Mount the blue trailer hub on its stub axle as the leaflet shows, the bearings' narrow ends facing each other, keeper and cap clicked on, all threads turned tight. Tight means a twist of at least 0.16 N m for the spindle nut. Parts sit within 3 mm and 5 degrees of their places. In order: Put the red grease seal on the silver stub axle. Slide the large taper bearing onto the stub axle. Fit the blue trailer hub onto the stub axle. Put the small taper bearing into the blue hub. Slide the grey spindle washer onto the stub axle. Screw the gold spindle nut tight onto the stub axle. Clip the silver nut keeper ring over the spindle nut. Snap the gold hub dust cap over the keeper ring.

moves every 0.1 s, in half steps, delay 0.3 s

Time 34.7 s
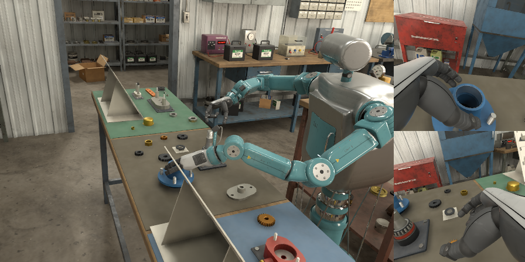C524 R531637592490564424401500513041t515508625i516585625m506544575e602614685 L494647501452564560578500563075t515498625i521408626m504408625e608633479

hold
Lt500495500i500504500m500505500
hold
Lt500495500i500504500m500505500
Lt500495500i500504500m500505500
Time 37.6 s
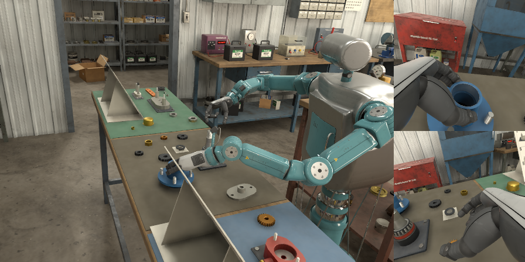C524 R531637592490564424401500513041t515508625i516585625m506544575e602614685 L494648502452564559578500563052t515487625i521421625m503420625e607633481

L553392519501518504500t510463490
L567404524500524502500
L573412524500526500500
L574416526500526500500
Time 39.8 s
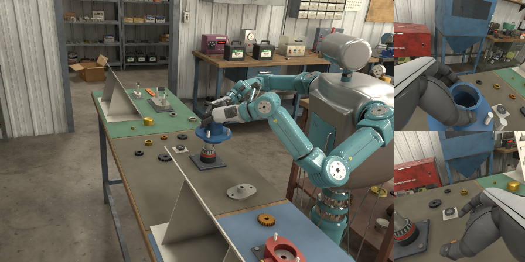C524 R531637592490564424401500513041t515508625i516585625m506544575e602613685 L525608515477565573595500531052t514488625i520421626m503421626e611625466

L501490566
L500492564
L500490564
L500490564e480492529
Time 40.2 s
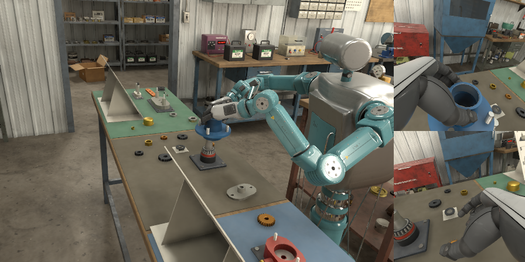C524 R531637592490564424401500513041t515508625i516585625m506544575e602613685 L524608523477565573595500531052t516488625i520421626m503421626e609625469

L500492562e480492529
L500504547t505462490e487500525
L501516533e498510517
L502530516500500500500e506520507
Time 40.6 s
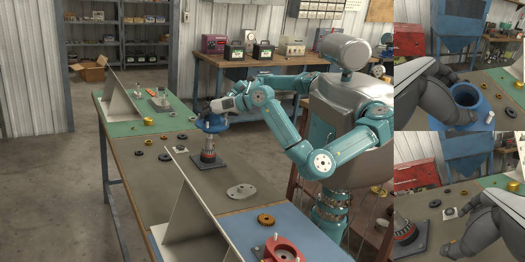C524 R531638592490564424401500513041t515508625i516585625m506544575e602614685 L524607536477565573595500531052t516488625i520421626m503421626e604624476

L503538503e512526499
L502546498e517530494
L502550498e519530494
L504552499e519532496
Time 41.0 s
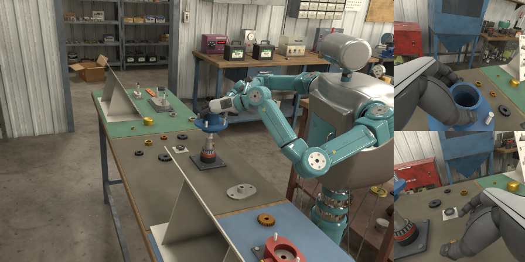C524 R531637592490564424401500513041t515508625i516585625m506544575e602614685 L523612544477565572595500531052t515488625i520421626m503421626e603626480

L504552499e519530496
L502548500e519526496
L502540498e516522498
L504522499e510512498
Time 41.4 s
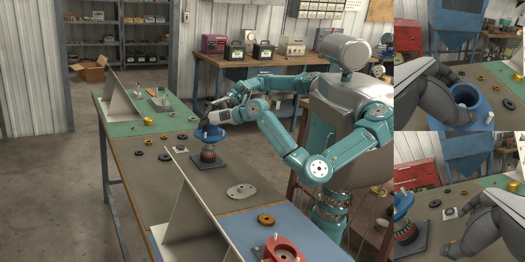C524 R531637592490564424401500513041t515508625i516585625m506544575e602614685 L523623544477565572595500531052t515488625i520421626m503421626e607633480

hold
hold
hold
L502492498
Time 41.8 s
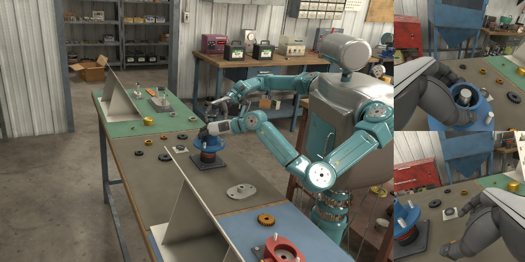C524 R531638592490564424401500513041t515508625i516585625m506544575e602614685 L523633544477565572595500531052t514488625i520421626m503421626e611638479

L502496498500500500500
L500502498498500500500
L500508500
L502510500
L504506499
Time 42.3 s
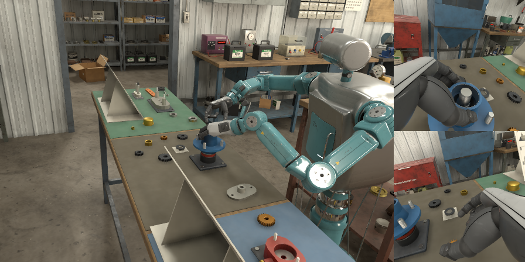C524 R531638592490564424401500513041t515508625i516585625m506544575e602614685 L523634544477565572595500531052t514488625i520421626m503421626e611638479

hold
hold
L502492500
hold
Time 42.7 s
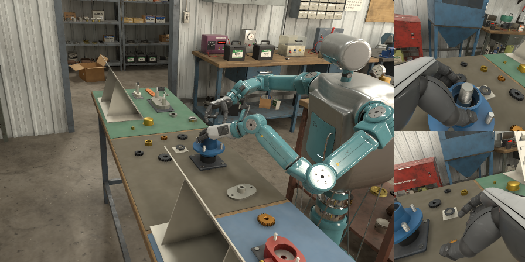C524 R531638592490564424401500513041t515508625i516585625m506544575e602614685 L523637544477566572595500531052t515488625i520421626m503421626e612639479

L502498502t505471494i501518497m501510497
Lt502490499i500506499m500504499
L502496500t500501500i500499500m500499500
Lt500501500m500499500
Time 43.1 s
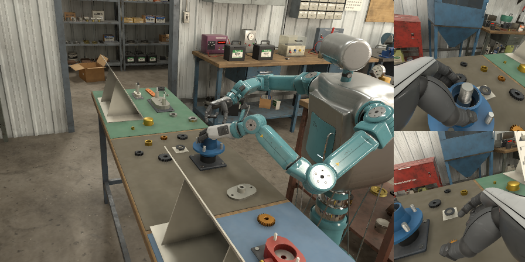C524 R531638592490564424401500513041t515508625i516585625m506544575e602614685 L523637544477566572595500531052t515488625i520421626m503421626e612639479

Lt501501500i500499500m500498500
Lt501502500i500498500m500498500
Lt501506500i500495500m500495500
Lt500509500i500489500m501491500
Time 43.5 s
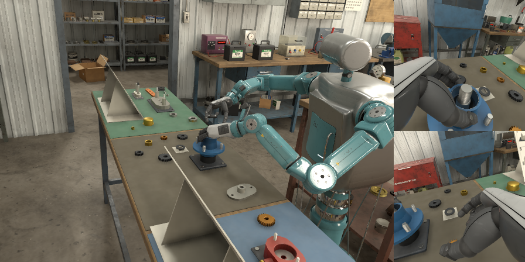C524 R531637592490564424401500513041t515508625i516585625m506544575e602614685 L523636544476565572595501531057t514490625i520418626m503419626e611639480

Lt500506500i501492500m501493500
Lt500502500i501498500
Lt500499500
hold
hold
